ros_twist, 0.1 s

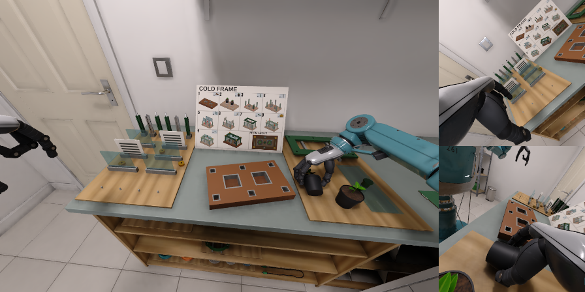R 562 -280 862, -29 2 -96, 6 100 0, 59, tips 15 10 124, 24 83 125, 6 83 125. L 359 393 1072, 0 0 -100, -100 0 0, 49, tips 15 -3 125, 16 -90 125, 6 -44 75. Base. Head 6 37. Camera 199 9 1272, 79 8 -61, 10 -99 0

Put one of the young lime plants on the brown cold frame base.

right_twist: {linear: {x: 0.000, y: 0.000, z: 0.000}, angular: {x: 0.00, y: 0.00, z: 0.00}}
right_gripper: {position: 0.050}
right_thumb: {thumb_x: 0.000, thumb_y: 0.011, thumb_z: 0.000}
right_index: {index_x: 0.000, index_y: -0.017, index_z: 0.000}
right_middle: {middle_x: 0.000, middle_y: -0.017, middle_z: 0.000}
left_twist: {linear: {x: 0.000, y: 0.000, z: 0.000}, angular: {x: 0.00, y: 0.00, z: 0.00}}
left_gripper: {position: 0.049}
left_thumb: {thumb_x: 0.000, thumb_y: 0.000, thumb_z: 0.000}
left_index: {index_x: 0.000, index_y: 0.000, index_z: 0.000}
left_middle: {middle_x: 0.000, middle_y: 0.000, middle_z: 0.000}
cmd_vel: {linear: {x: 0.000, y: 0.000}, angular: {z: 0.00}}
head: {pan: 0.00, tilt: 0.00}
